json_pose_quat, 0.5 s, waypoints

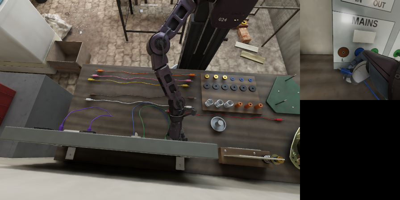R 683 -180 18, 45 46 -77, 86 -46 23, 10, tips 12 23 104, 12 56 106, 6 37 63, -9 33 56, -18 33 50. Base. Camera 752 -312 739, -36 -6 -93, -9 100 -3
{"arm": {"position": [0.683, -0.180, 0.018], "rotation": [0.073, -0.787, -0.514, -0.333], "gripper": 0.010, "thumb": [0.012, 0.023, 0.104], "index": [0.012, 0.056, 0.106], "middle": [0.006, 0.037, 0.063], "ring": [-0.009, 0.033, 0.056], "little": [-0.018, 0.033, 0.050]}, "base": [0.000, 0.000, 0.000]}

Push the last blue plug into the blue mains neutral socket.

{"arm": {"position": [0.682, -0.180, 0.009], "rotation": [0.072, -0.787, -0.515, -0.332], "gripper": 0.000, "thumb": [0.012, 0.029, 0.104], "index": [0.014, 0.045, 0.104]}}
